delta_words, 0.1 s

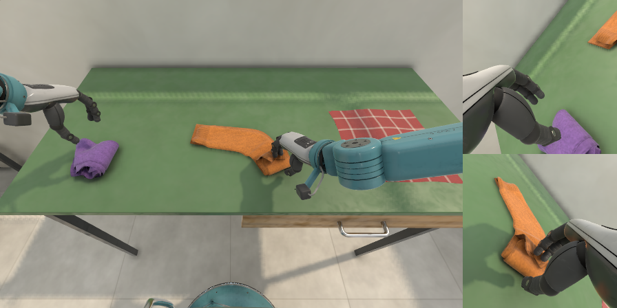R 135 451 298, -7 99 15, -40 -16 90, 40, tips 15 19 124, 22 74 125, 4 74 125. L -344 353 331, 0 100 0, -25 0 -97, 55, tips 15 -12 125, 21 -82 125, 4 -82 125. Base. Head 0 54. Camera 1286, 0 81 58, 100 0 0

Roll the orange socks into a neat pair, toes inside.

R right 2 down 18 away 1 cw 1 close 7t500504500i500496500m500496500 L right 0t500500500i500499500m500500500 B500500500
